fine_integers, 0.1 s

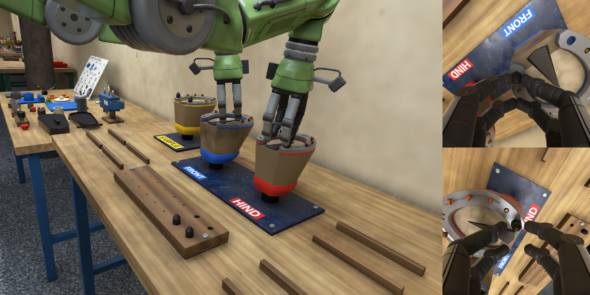R 519 -128 170, -5 10 -99, -90 -44 0, 21, tips 18 -19 147, 18 18 146, -18 19 147, -18 -18 147. L 535 52 164, 10 -7 -99, 61 79 0, 7, tips 18 12 145, 18 -12 146, -18 -4 143, -18 6 143. Base. Camera 58 -527 346, 58 74 -33, 80 -60 6
51893,-12816,16983,-26123,16216,1455,2132,1818,-1885,14666,1842,1846,14629,-1842,1879,14654,-1842,-1837,14674,53469,5206,16414,9756,28653,-573,703,1799,1150,14529,1842,-1153,14555,-1842,-431,14319,-1842,589,14338,0,0,0

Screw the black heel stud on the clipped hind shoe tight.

51154,-13346,16962,-29569,9303,1686,2144,1818,-1809,14660,1842,1857,14624,-1842,1887,14649,-1842,-1791,14652,52730,4688,16444,16615,25483,-862,0,1796,-549,13727,1842,1451,13147,-1842,1526,13260,-1842,-1408,13238,10,1,2
